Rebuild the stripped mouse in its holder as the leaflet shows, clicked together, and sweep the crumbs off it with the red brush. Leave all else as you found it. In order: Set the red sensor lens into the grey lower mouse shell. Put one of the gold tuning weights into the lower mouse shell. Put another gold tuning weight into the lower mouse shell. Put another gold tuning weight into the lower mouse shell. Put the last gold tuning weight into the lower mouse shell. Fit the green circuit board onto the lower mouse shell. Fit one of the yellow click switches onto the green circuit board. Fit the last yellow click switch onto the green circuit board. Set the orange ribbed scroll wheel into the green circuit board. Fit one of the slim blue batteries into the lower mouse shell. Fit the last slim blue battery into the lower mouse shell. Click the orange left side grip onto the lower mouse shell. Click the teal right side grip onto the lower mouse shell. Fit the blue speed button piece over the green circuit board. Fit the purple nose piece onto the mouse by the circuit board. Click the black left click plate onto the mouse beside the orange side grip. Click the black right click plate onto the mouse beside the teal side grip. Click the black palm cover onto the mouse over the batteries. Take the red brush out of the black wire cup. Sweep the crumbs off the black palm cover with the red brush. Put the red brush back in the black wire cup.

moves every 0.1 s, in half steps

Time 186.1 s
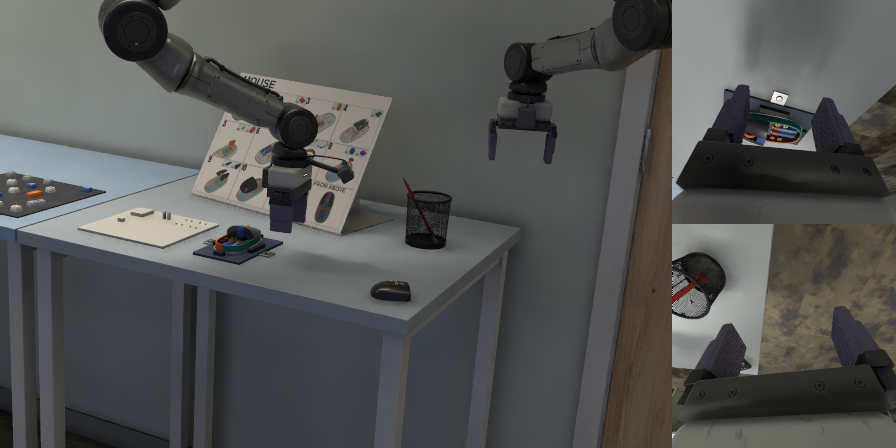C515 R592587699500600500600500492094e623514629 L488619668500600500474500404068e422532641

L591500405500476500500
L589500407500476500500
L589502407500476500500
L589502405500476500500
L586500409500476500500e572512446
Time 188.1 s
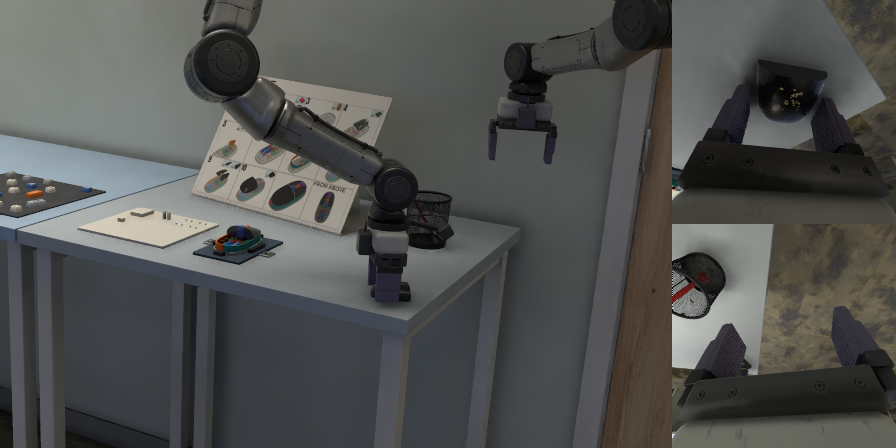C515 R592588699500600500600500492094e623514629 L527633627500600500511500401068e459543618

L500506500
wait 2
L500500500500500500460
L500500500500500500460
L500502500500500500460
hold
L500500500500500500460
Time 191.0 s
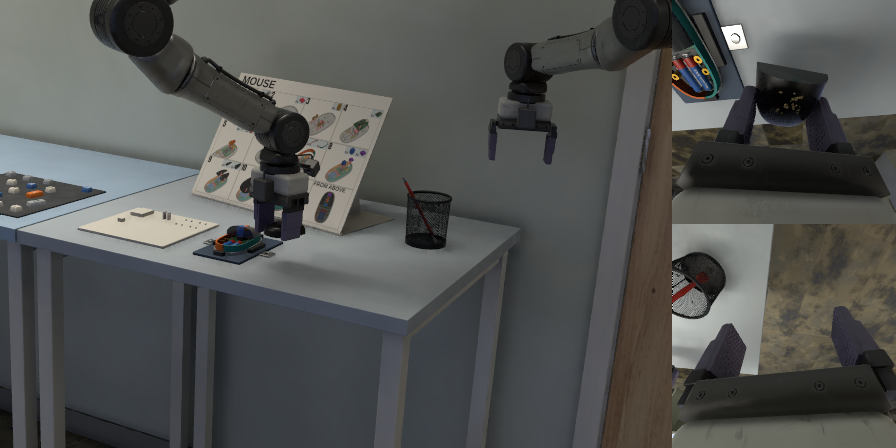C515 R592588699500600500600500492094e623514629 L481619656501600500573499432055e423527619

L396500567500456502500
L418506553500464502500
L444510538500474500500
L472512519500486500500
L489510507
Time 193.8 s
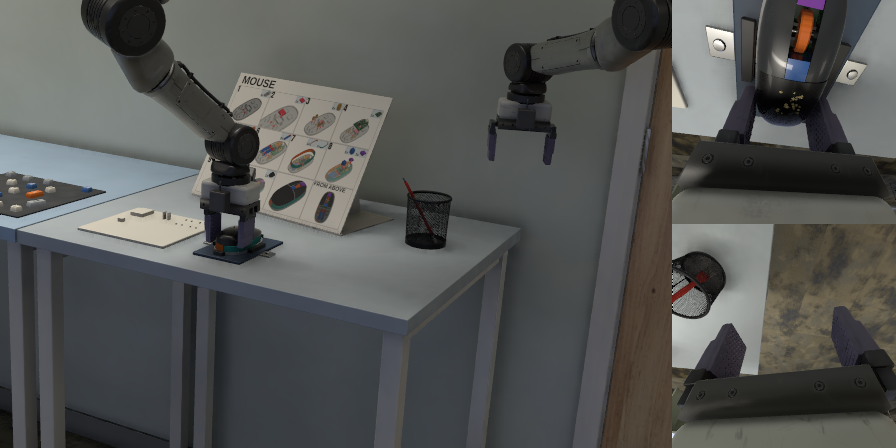C515 R592588699500600500600500492094e623514629 L459628671500600501591500458055e421527624

L500502498498500502510
L500502498498500500508
hold
hold
hold
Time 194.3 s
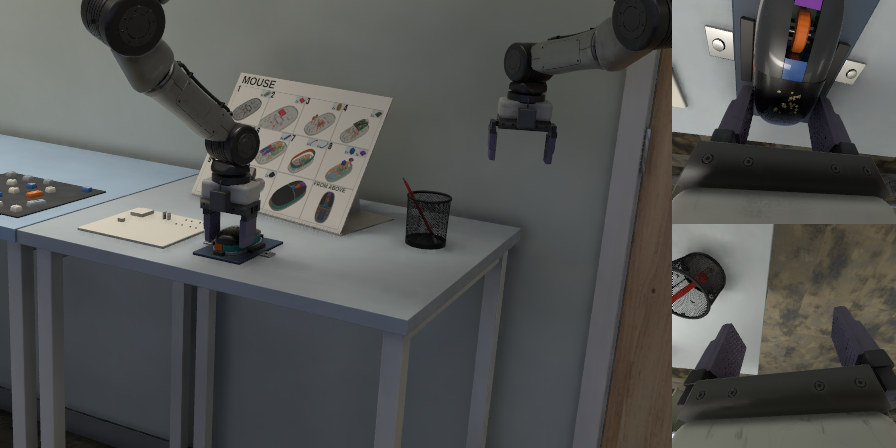C515 R592587699500600500600500492094e623514629 L459628671501600500591500458063e420527624

L498502500
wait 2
L496500502
L494498501500498500460
L494498501500498500460
L498498500500500500460
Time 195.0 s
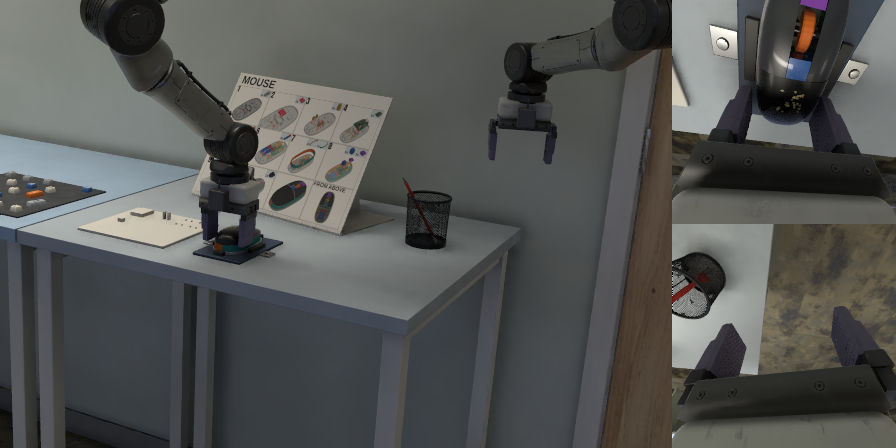C515 R592588699500600500600500492094e623514629 L458628671500600500591500459063e420526624

hold
hold
L500500500500500500460
L500500500500500500490
L500498500500500500490
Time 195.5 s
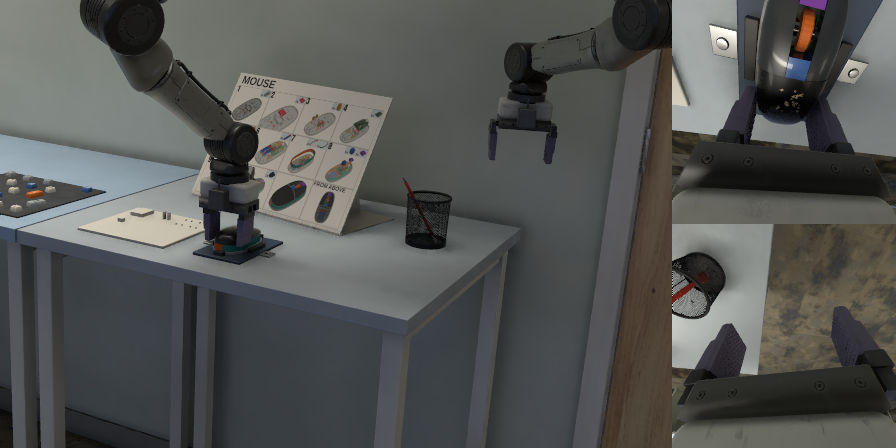C515 R592587699500600500600500492094e623514629 L459627671500600500591500459055e420526624

L500494500500500500490
L500486500
L500478500
L500476500
L500476500
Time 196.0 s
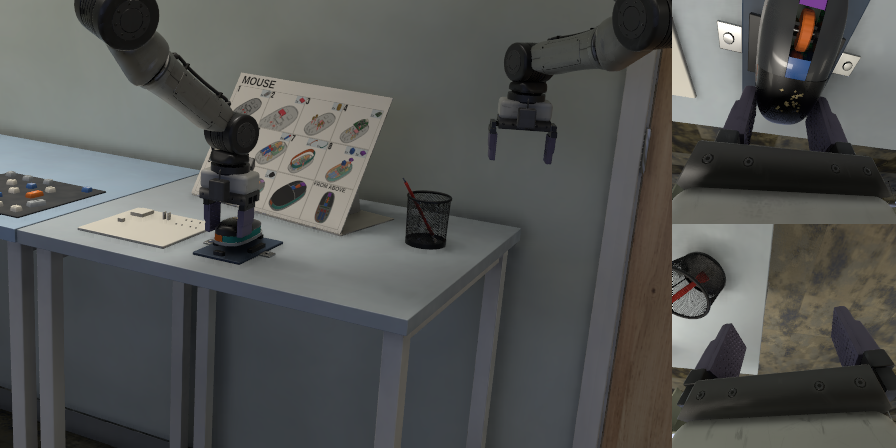C515 R592587699500600500600500492094e623514629 L459623671500600500591500459055e418524623

L500482500
L500490500
hold
hold
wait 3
L502502500500502500500
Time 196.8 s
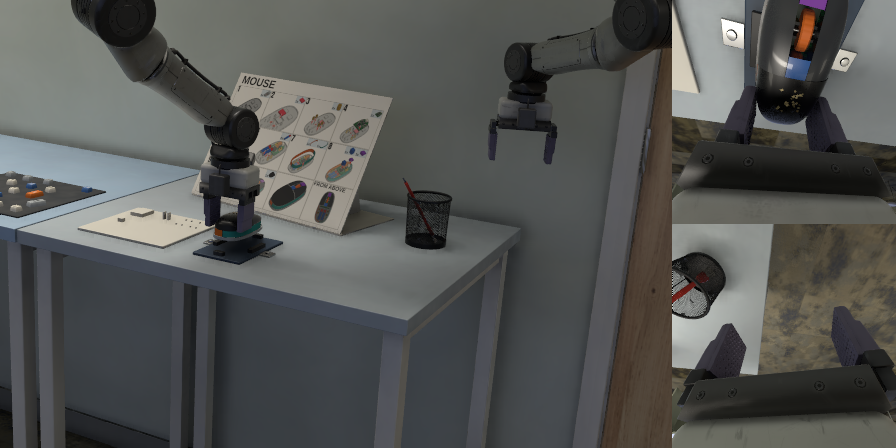C515 R592588699500600500600500492094e623514629 L459621671500600500591500459055e417523623

L502506502500506500500
L502510502
L500512500
L500514500
L500512500
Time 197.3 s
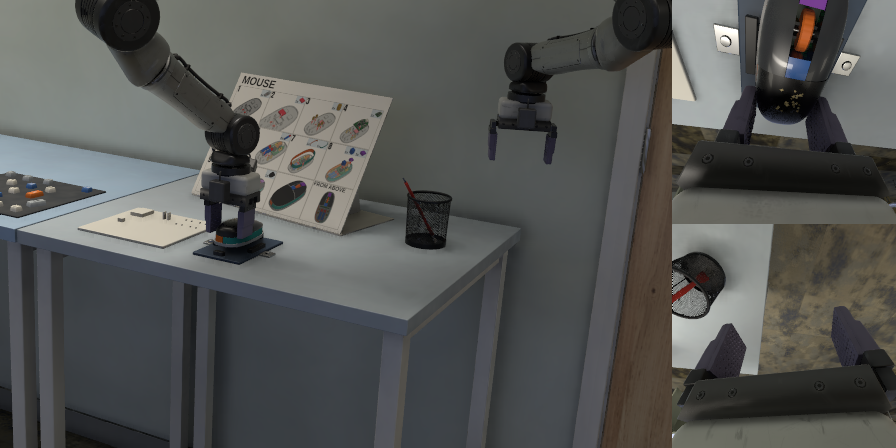C515 R592588699500600500600500492094e623514629 L459624671500600500590500457055e418525624

L498512500
L498512500
L500508502
L502508502
L500508500
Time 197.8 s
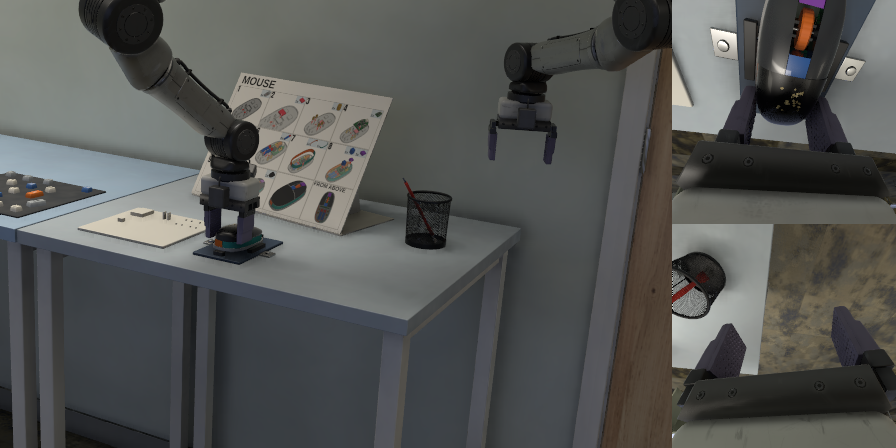C515 R592588699500600500600500492094e623514629 L459627672500600500590500457055e420526624

L500508498
L500504500
L500504500
L500502500
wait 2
L500506500
L500512500
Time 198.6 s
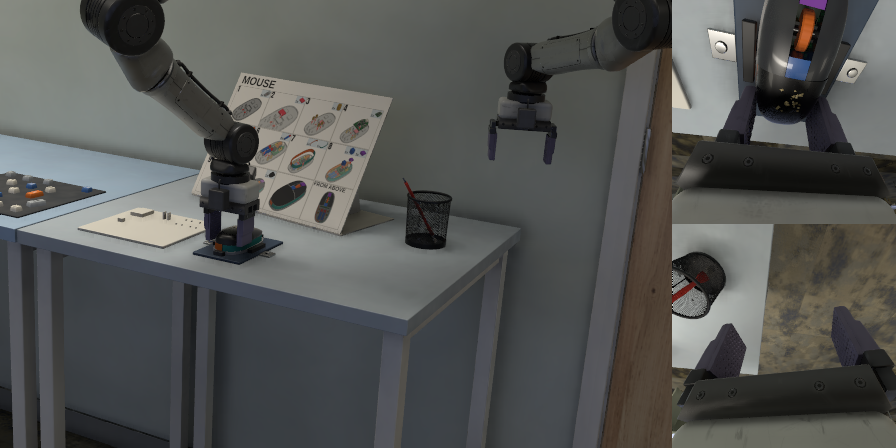C515 R592588699500600500600500492094e623514629 L459628671501600501590500457055e420527624

L500516500
L500520500
hold
hold
L500512500
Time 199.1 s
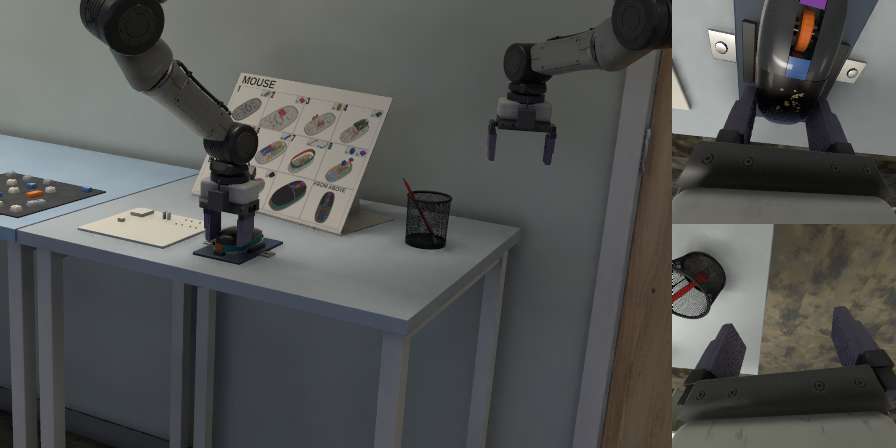C515 R592588699500600500600500492094e623514629 L459628671501600501590500456055e420526624

L500504500498500502510
L500504498498500502508
hold
hold
L500500502
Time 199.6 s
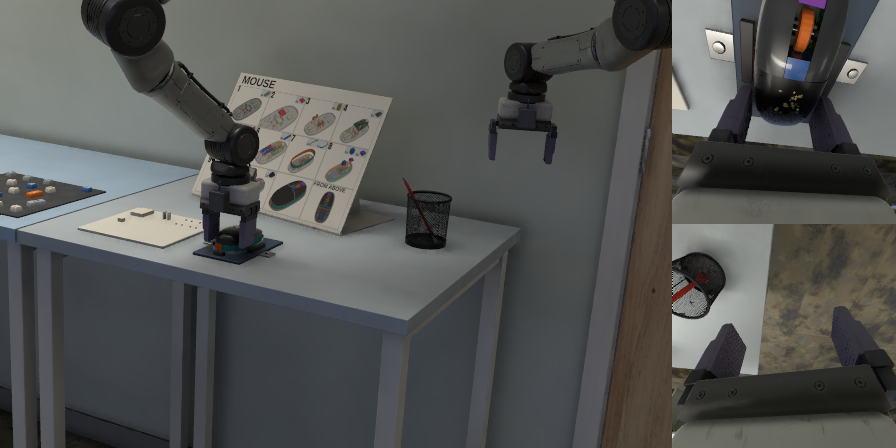C515 R592587699500600500600500492094e623514629 L459628671500600500590500456063e420527624

hold
hold
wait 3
L500472500
L506444501500502500463
L533436512500510500500e483488504
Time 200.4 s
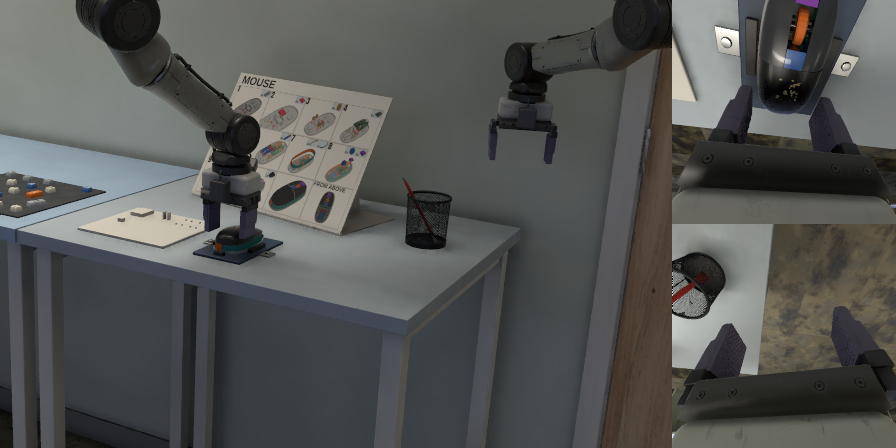C515 R592587699500600500600500492094e623514629 L459622672500600500590500456063e418524623

L570440526500520500500
L596446539500528498500
L606452540500534498500
L610454542500534500500
L610454542500534500500
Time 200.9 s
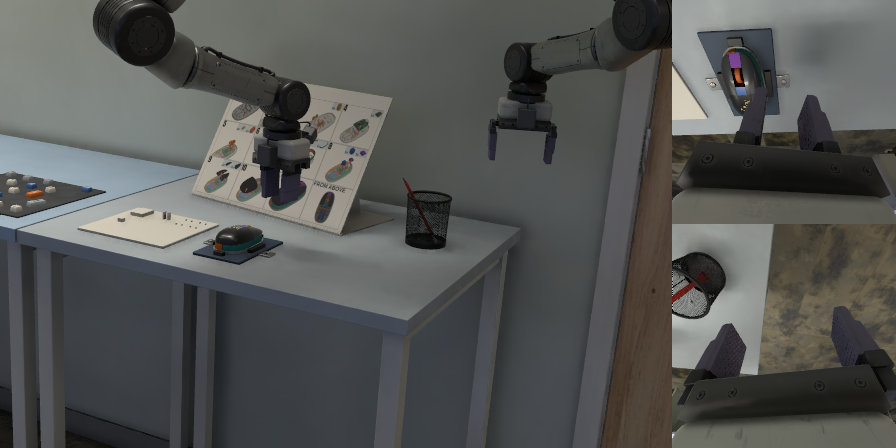C515 R592588699500600500600500492094e623514629 L484607681501600500575500434031e425532632

L610452542500534498500
L604454540500532498500
L591464534500528500500
L577472529500524500500
L568482525500520500500
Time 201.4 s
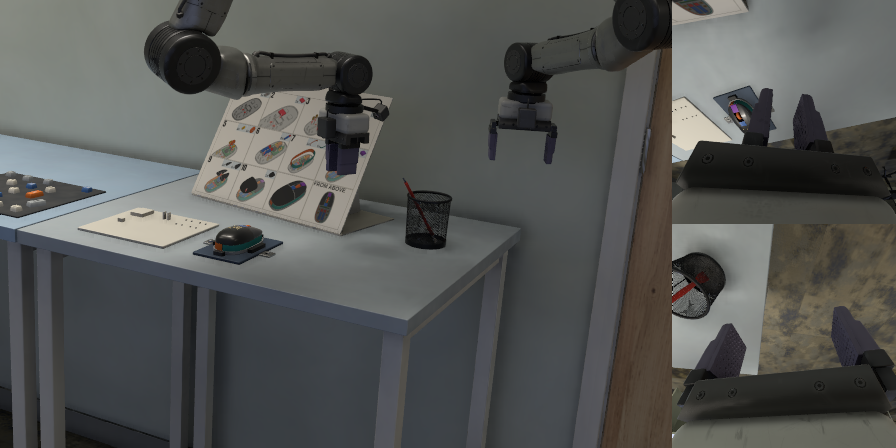C515 R592587699500600500600500492094e623514629 L510596692501600500554500416026e441543647

L566490525500520498500e547518549
L566494525500520498500
L566496525500520500500
L568498525500520500500
L569498528502520498500
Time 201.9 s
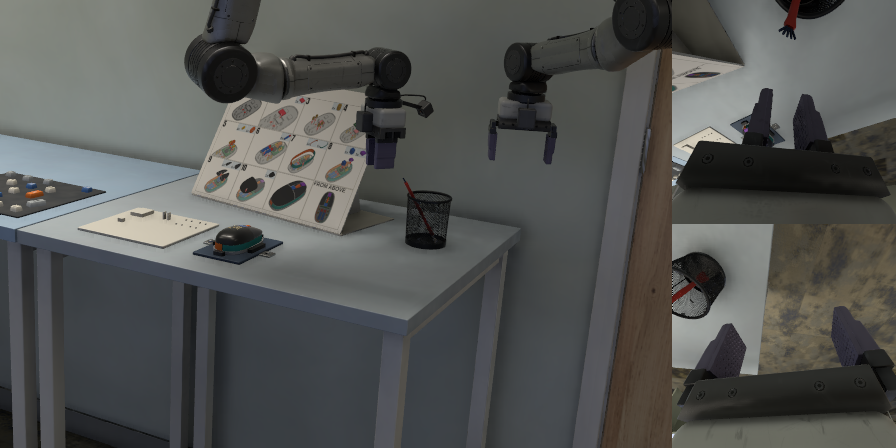C515 R592588699500600500600500492094e623514629 L528594699502600500536500407026e456548660

L566498525500520498500
L566496523500522500500
L560496525500520500500
L550498520500516498500
L527498511
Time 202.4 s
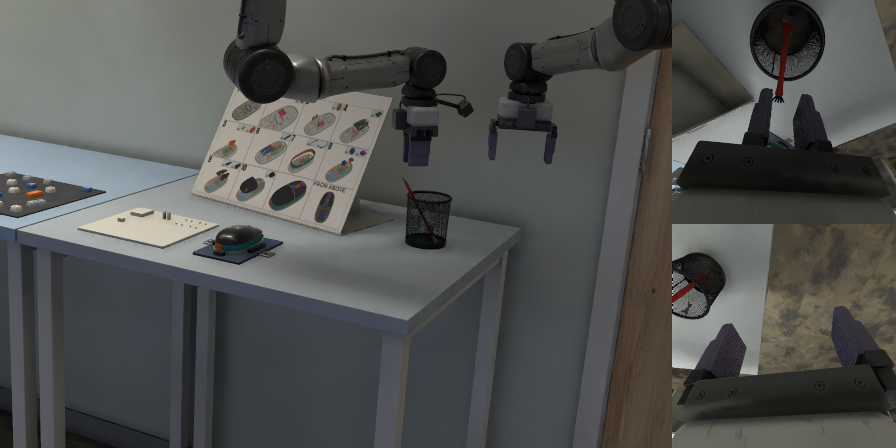C515 R592587699500600500600500492094e623514629 L545594706503600500518500402026e470548671

L508498503500502500500
hold
hold
hold
L506500499501498494500
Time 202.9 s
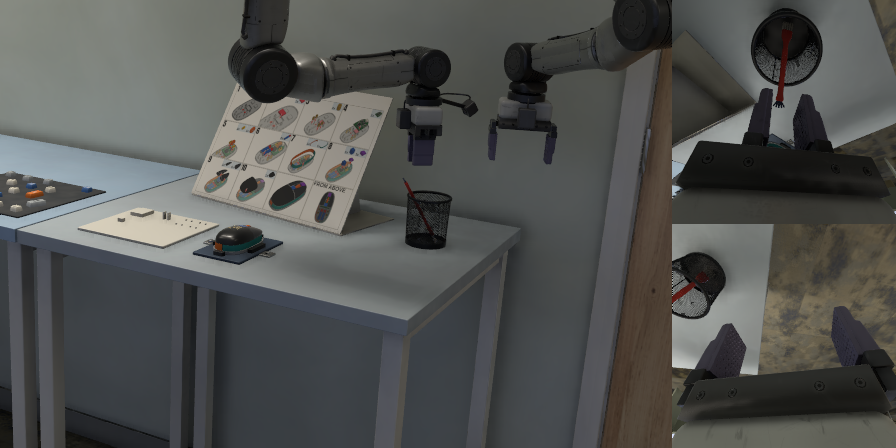C515 R592588699500600500600500492094e623514629 L546593706503600500518500402026e471548672

L512500499503498488500
L508500501503498490500
L502500502
hold
hold
hold
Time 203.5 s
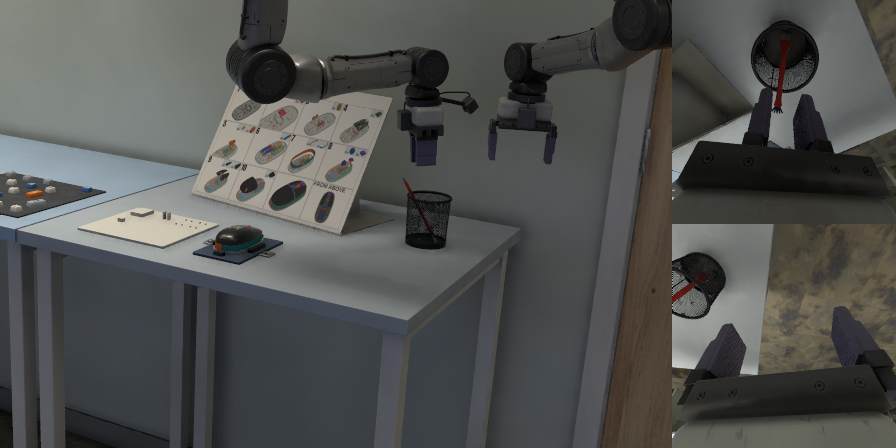C515 R592588699500600500600500492094e623514629 L548593706509600502519500402026e470548670

L494500501500504496500
L490500501501508492500
L490500501501506494500
hold
hold
